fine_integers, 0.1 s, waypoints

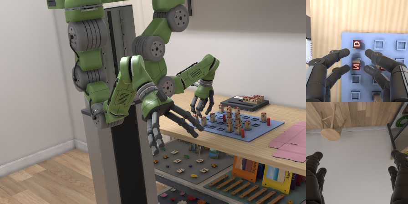R 566 -239 1083, 71 0 -71, 0 100 0, 126, tips 18 -74 147, 18 74 147, -18 74 147, -18 -74 147. L -1 405 872, -30 -1 -96, -4 100 0, 28, tips 18 22 146, 18 -22 147, -18 -22 147, -18 22 146. Base. Camera 1406 -957 1518, -76 58 -28, 63 77 -10
56636,-23937,108258,-13,23580,-26,12610,1842,-7385,14667,1842,7366,14673,-1842,7365,14673,-1842,-7366,14673,-116,40459,87247,586,-28404,84,2813,1842,2227,14642,1842,-2186,14687,-1842,-2215,14652,-1842,2208,14637,0,0,0

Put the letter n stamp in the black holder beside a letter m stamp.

56635,-23994,108246,-3,23674,0,12610,1842,-7381,14668,1842,7362,14675,-1842,7362,14674,-1842,-7362,14674,-111,40409,86987,581,-28404,83,2549,1842,1976,14641,1842,-1889,14684,-1842,-1968,14649,-1842,2012,14634,7,5,-8
